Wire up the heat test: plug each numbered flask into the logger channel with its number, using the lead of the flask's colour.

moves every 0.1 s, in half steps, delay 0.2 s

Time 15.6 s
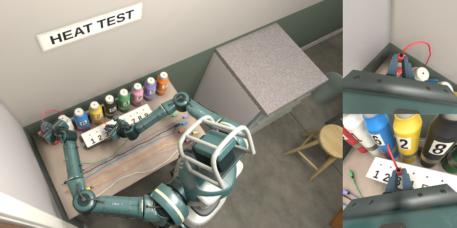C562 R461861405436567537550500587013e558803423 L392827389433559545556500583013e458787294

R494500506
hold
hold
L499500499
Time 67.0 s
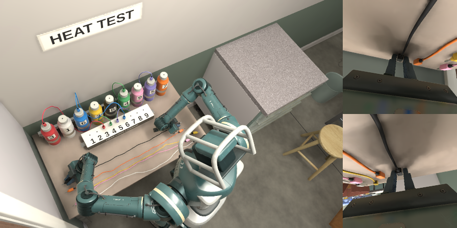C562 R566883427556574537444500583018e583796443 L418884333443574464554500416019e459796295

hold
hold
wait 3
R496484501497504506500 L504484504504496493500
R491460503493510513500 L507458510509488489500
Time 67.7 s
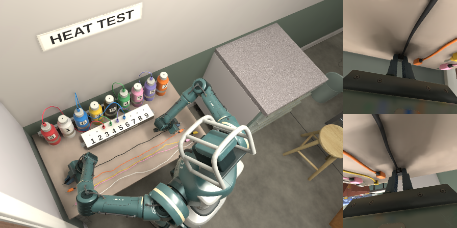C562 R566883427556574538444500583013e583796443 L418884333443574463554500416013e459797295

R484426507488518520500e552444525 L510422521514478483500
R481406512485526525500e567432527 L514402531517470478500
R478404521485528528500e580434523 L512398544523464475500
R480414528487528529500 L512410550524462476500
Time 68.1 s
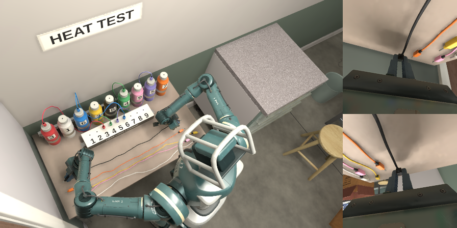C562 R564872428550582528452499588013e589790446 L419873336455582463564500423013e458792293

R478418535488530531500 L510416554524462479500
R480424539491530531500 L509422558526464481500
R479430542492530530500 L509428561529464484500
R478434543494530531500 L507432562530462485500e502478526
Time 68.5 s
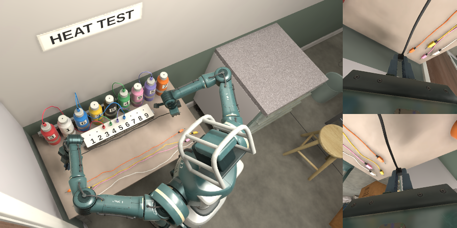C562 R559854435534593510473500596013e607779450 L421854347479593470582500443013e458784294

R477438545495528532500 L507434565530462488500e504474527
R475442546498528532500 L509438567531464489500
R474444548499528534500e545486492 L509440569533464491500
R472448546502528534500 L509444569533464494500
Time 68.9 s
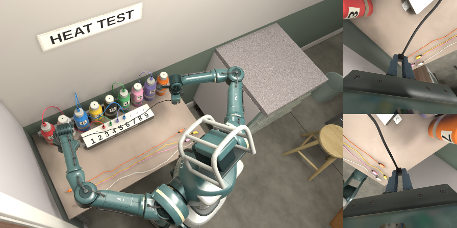C562 R555840444513599501494500600013e621775450 L423839361495599488595500468013e458780300

R471454548504528535500 L511448575534466495500
R468458548505528534500 L516452577537466498500
R462464545506526535500 L518456580537466501500
R457470539509524536500 L523458581538468502500
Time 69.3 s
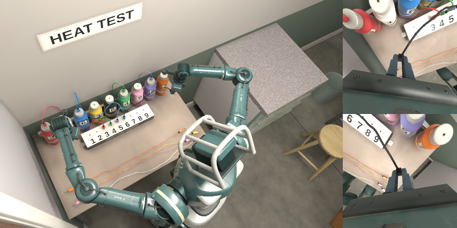C562 R549829454487599502515500599013e630773448 L425827376501599512600500494013e459777303

R451478530511524537500 L531462587540470504500
R443484522513522537500 L541466588539470506500e500494494
R431494503515522536500 L555472591539472509500e501490499
R418506482515520536500 L568478590538476511500
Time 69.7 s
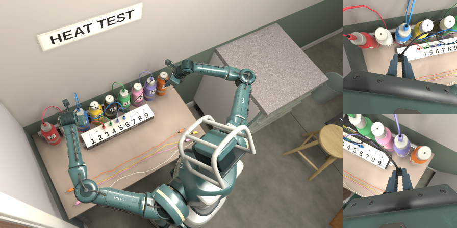C562 R539823462463592513533500594013e634775447 L431818394493592538598500518013e459777302

R413520456515516533500 L581488586535480511500
R415530435515512530500e442514512 L590494582532482510500
R426544418512510524500e433520512 L589504569527486510500
R442556408510506519500e423530507 L584512561521490507500
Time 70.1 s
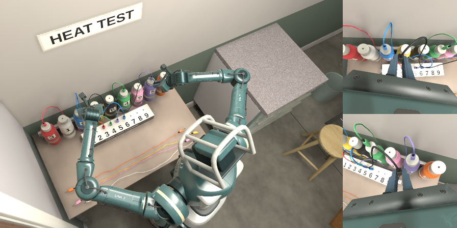C562 R522825456445578529546499589013e628777449 L447814413478578559594500535013e460776305

R465570409507504513500e431544503 L568522548513494504500
R482584415504502510500e441554499 L557530539508498503500e508510526
R493600435503502506500 L542536532e509522533
R492606457 L526538530503498500500e511522534
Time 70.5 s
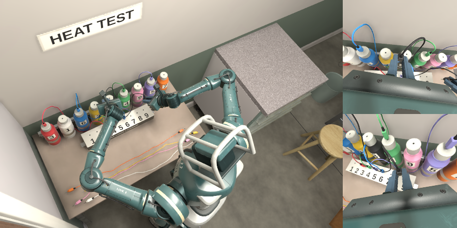C562 R511838437437568536549500587013e613783450 L463818425470569566591500540013e462777314

R480594494 L502538540501498501500
R468566525 L486526549
R465538536 L484516546
R470516532 L485508537
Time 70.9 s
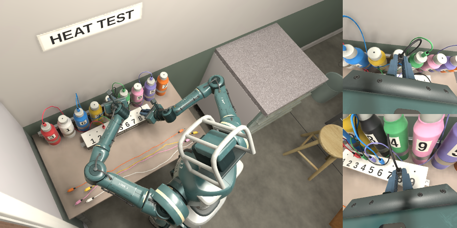C562 R508858431436567537550500587013e604796449 L467825433469567568591500541013e464781322

R481504518 L491504520
hold
R501498501501500501500
hold
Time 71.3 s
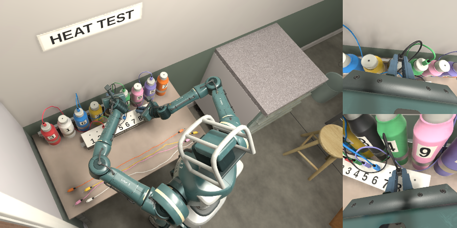C562 R502862437436567537550500587013e601799448 L465827439469567568591500541013e468783328

R500500500
R500502500
R499508499 L499506499500500497500
R499516499497500500500 L499514499501500496500
R499518499e496502499 L499518499
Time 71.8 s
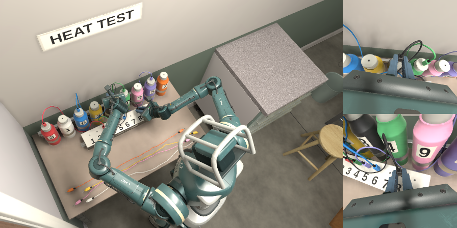C562 R502862437435567537550500587013e601799448 L465827439469567568591500541013e468784328

R500514500 L500516500
R500514500 L500516500
R501518499 L500518500
R501514499 L500514500
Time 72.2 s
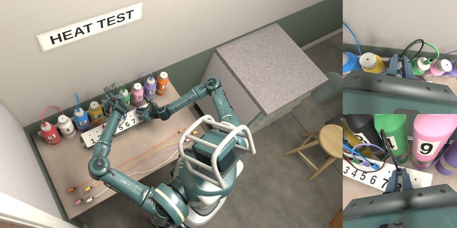C562 R502865437435567536550501587013e600800448 L465830439471567568591498541013e467785328

hold
hold
R500528500497500494500 L499530501494500497500
R500544500496500493500 L499548501490500496500
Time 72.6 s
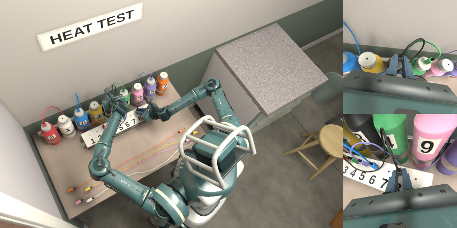C562 R502866436435566537550501587013e600801447 L465831439470566569591498541013e467786328

R500552500496500493500 L499558501490500496500
R501562501494500491500 L499568501489500494500
R501564501 L499572501
R501558501 L499566501
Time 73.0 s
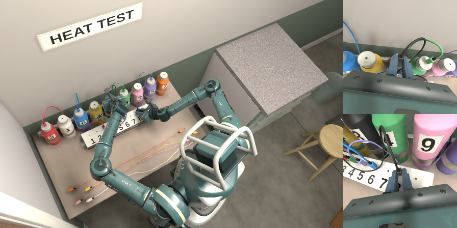C562 R502868436435566538550500587013e599803447 L465833439470566569591499541013e468788329

R501558501492498489500
R501554501 L499560501
R501530501493500493500e494496500 L499534501490500496500e501496504
R501506501496500496500 L500508500496500499500e497486494
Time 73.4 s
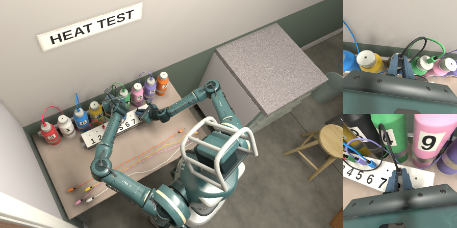C562 R502869436435566538550500587013e599804447 L465834439470566569591499541013e468789329

R501498499497500497500 L500498500499500499500
R501494499 L500494500
hold
hold
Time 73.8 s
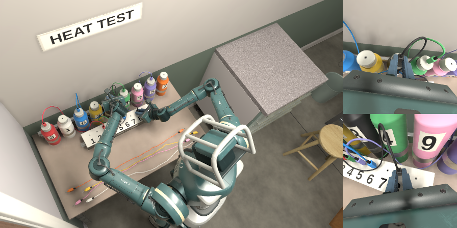C562 R502869437435567537550500587013e600802447 L465834439470567568591498541013e467787328

hold
hold
hold
R501494499500500500510 L500494500501500501510
R501494499500500500506 L500494500501500501506
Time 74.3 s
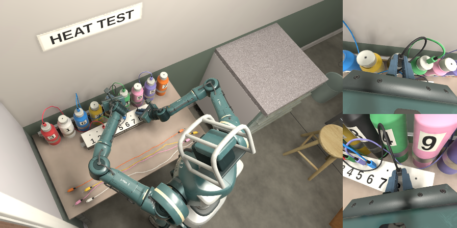C562 R502869437436567537550501587013e599802447 L465834439471568568591498541013e467787328

hold
R501500501
hold
hold
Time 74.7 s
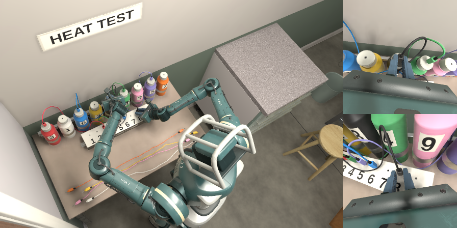C562 R502868436436567537550501587019e600801447 L465834439471568568591498541013e468787328

hold
hold
hold
hold
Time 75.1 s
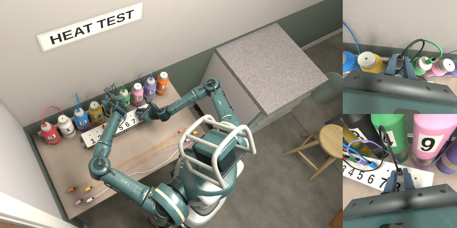C562 R502868436436567537550501587019e600801447 L465832439470567568591498541019e468786328

hold
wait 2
R514484492499500499500 L507488482497502500500
R530464482499500496500 L513472459494504500500
R544436474495500489500 L520460425487512498500
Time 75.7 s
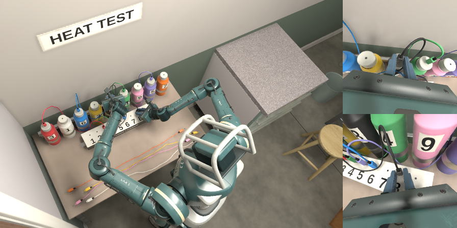C562 R502868437436567537550501587019e600801447 L465833439470567568591498541019e467786328

R554416467490500481500 L520462400480522494500
R557408467485498473500e528418512 L513476390476532493500
R557412470479494464500e523414506 L505492393475540494500e479476412
R553430474478492460500e517426500 L493508401476546495500
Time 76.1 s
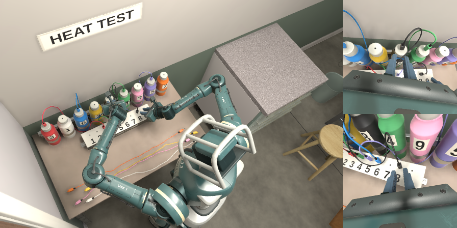C562 R511856432441573534550500587019e605793450 L468826425477573564594500533019e462781316

R549450475477490459500 L485516409479548495500
R546474478478486457500 L479524415482548498500
R544488482480484459500 L475526419484548501500
R544500482482482459500 L472530422484548501500
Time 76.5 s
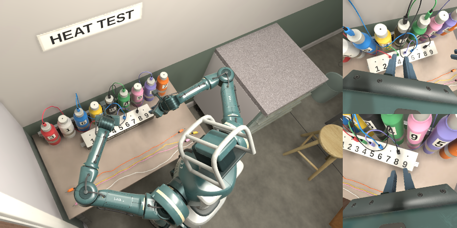C562 R523841426462591519545500589019e609778450 L467826403499583555600500502019e458779298

R546510484482480459500 L467532423484548504500
R544520485485476459500 L465536423483546505500
R543526487489474460500 L463540424480546508500e502506479
R540530487492472463500 L462542426479544512500e502498484
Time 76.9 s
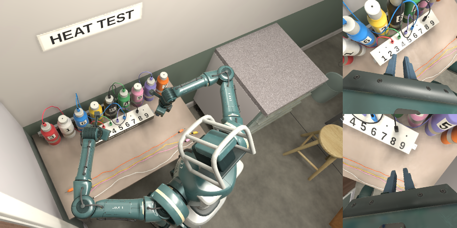C562 R532840422490599503533500594019e607775449 L461832386515589544595500468019e458783287

R540534487494468465500 L460544424477542517500
R541538488496466467500 L460546424474538519500
R538540488499464470500 L460550424473534524500
R537542489502462470500e456510489 L462550426471528528500
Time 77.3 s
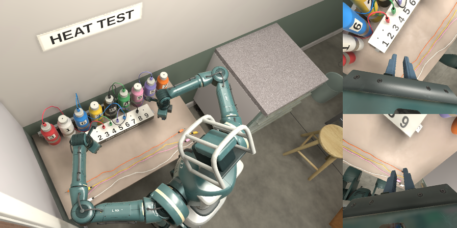C562 R541846419518598498512500599019e600777449 L453840370518595524579501439019e458784283

R536542488503462472500 L464548429471524531500
R537542489505462473500 L464548431470522535500
R538546488506460475500 L467548434471518536500
R540550487507460476500 L469548436472516538500e502502493
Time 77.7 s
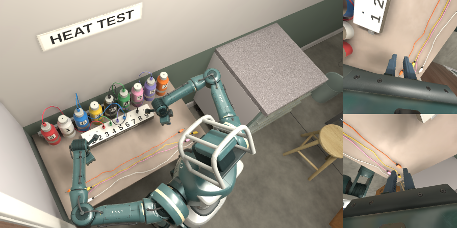C562 R549855417539592506485500599019e591780447 L445851354502600502564500423019e458785280

R540550487509460478500 L467550437472514541500e499502496
R538546488510466479500 L467550440474510542500
R536542488510472482500 L471550442475508541500
R530534491509478486500 L474544450480508536500
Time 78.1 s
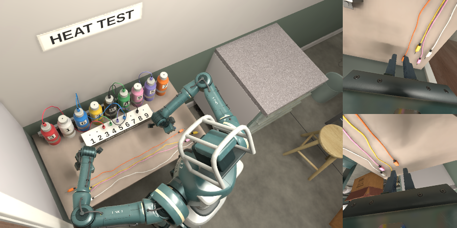C562 R558865414550583524456500590019e583786443 L438862340473595483553500415019e459785279

R526526492507486490500 L480538459481506532500
R514514495504494496500 L484530469485502525500
L486522477490502518500
R500500500 L493512487
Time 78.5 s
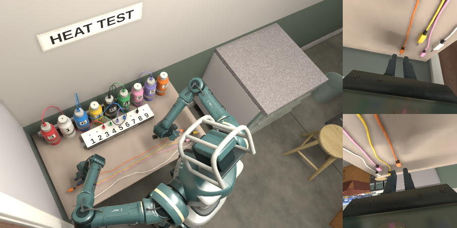C562 R565873412554575538442500581019e576791440 L432872329448580471549500413019e459790280

L499504496500500503500
hold
hold
R513512510 L486510494
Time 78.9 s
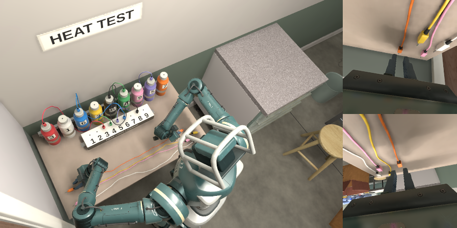C562 R565873412554575539441500581019e576792440 L431875326441574468548500412019e459792281

R525522520500498500500 L472522485
R531530523 L469530482
R528530520e514506506 L473530484
R518530513e507510502 L482528490499500501500
